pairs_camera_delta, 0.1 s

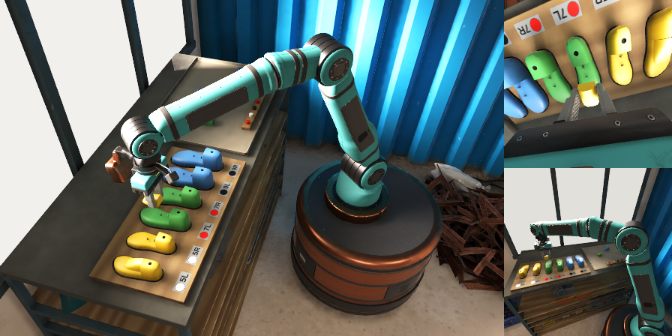R -269 85 1222, -1 71 70, -36 65 -67, 31. Camera 1025, 1 -72 -70

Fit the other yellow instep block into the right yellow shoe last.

position x=-6 y=+63 z=-39 rotation rx=-0.4 ry=-2.8 rz=-2.8 grip=-15
